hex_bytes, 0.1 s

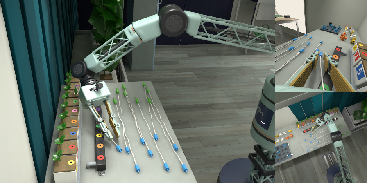R -79 713 899, 47 50 -73, -84 0 -54, 24. Base. Camera 1583, 2 49 87, 100 -4 0

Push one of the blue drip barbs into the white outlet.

7FF7FA87C7D17F4806DD2800800800
